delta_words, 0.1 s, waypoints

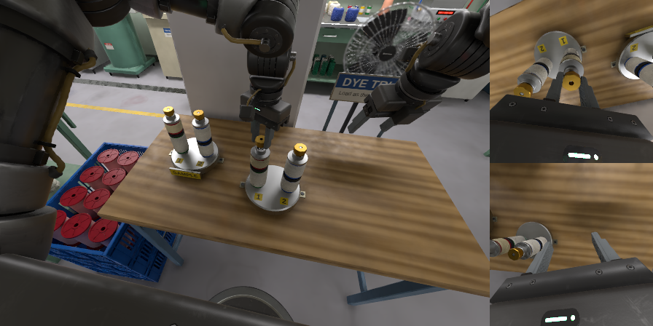R 307 285 368, -3 94 34, 100 0 7, 74. L 44 331 371, 0 100 0, -74 0 67, 30. Base. Head 11 49. Camera 558, 0 75 66, 100 0 0

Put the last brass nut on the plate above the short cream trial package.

R right 0 L left 1 down 3 tipaway 0 close 30 B500500500
